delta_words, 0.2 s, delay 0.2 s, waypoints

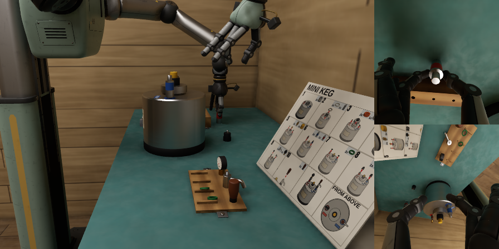R 136 47 810, -19 95 25, -81 0 -59, 39, tips 0 -29 145, 23 102 129, 0 27 147, -23 100 131. L 153 335 1380, 1 100 0, 10 0 -99, 20, tips 0 19 144, 23 -87 140, 0 -19 146, -23 -86 141. Base. Camera 388, 0 28 96, 100 0 0

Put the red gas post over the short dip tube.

R right 0 open 1t500500500i500499501m500500500r500503497 L left 1 up 21 close 14t500478490i500509505m500534483r500507503 B501501500
